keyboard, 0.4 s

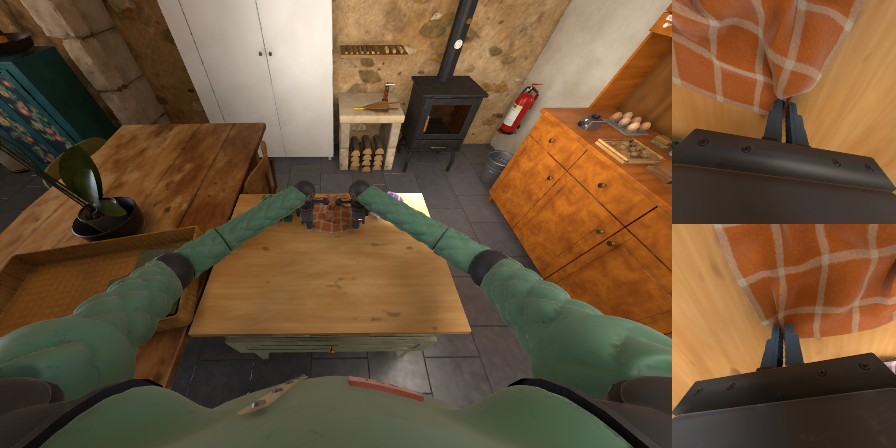R 94 815 667, 0 100 0, -5 0 100, 5. L -123 815 666, 0 100 0, 4 0 -100, 7. Base. Head 0 50. Camera 1609, 0 77 64, 100 0 0

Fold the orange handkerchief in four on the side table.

R> s1 x5 L> s1 x5
